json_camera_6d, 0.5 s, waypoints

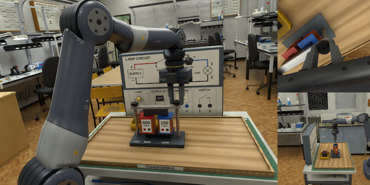R 142 31 772, 10 96 27, 84 6 -53, 27. Camera 1294, -10 -96 -27
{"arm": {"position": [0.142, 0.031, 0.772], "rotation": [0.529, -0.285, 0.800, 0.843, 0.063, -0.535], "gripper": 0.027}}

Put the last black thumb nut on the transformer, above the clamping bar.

{"arm": {"position": [0.141, 0.032, 0.772], "rotation": [0.193, -0.288, 0.938, 0.976, -0.042, -0.214], "gripper": 0.042}}
